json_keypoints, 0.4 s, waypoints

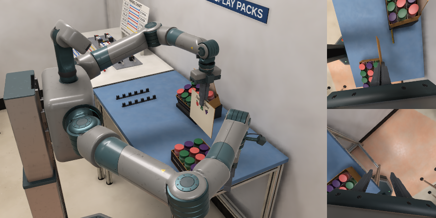R 538 -404 175, 0 0 -100, -63 -77 0, 66. L 617 2 259, -1 3 -100, 99 11 -1, 2. Base. Camera 24 -1156 1025, 28 80 -53, 94 -33 0
{"right": {"points": [537.3, -403.8, 295.2, 565.0, -370.4, 175.3, 510.4, -437.3, 175.1]}, "left": {"points": [618.2, -2.0, 378.9, 627.8, 3.3, 258.9, 606.3, 0.9, 259.0]}, "base": [0.0, 0.0, 0.000]}

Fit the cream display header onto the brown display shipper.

{"right": {"points": [537.4, -404.0, 295.1, 565.0, -370.5, 175.2, 510.4, -437.3, 175.0]}, "left": {"points": [632.3, -129.1, 367.5, 642.3, -123.0, 247.7, 622.1, -125.1, 247.6]}, "base": [0.1, 0.0, 0.000]}
